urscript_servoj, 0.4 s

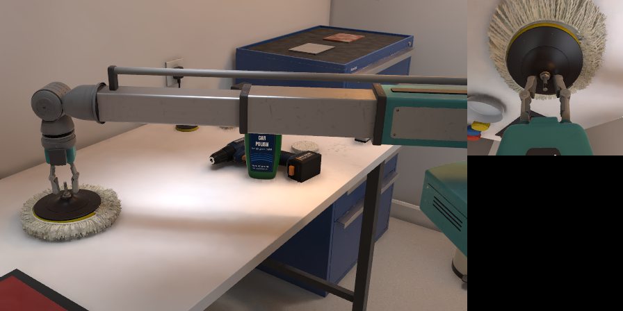R joints -75 229 264 0 -90 75, 305 938 873, 0 0 -100, 0 -100 0, 28. Torso joints 568. Camera -761 726 1388, 91 -13 -39, -14 -99 0
servoj([-1.3053, 0.229, 0.264, 0.0006, -1.5752, 1.3043])
rq_move(153)
set_torso([0.568])

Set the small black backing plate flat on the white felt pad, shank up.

set_torso([0.604])
